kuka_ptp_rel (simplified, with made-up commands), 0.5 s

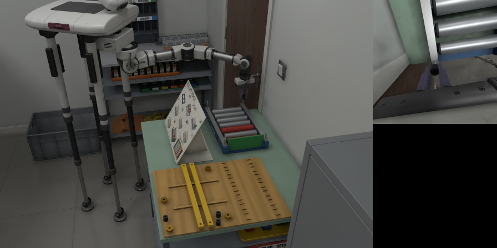R joints -43 94 98 50 -98 -87 47, 887 209 113, 0 -1 -100, -81 -58 1, 19. Torso joints 675. Base. Camera 1233 -1735 1169, -29 79 -54, 94 34 -2

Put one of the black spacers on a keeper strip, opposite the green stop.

PTP_REL {A1 0.19, A2 -0.45, A3 -0.01, A4 -0.58, A5 0.29, A6 0.19, A7 0.37}
GRIP(10.3)
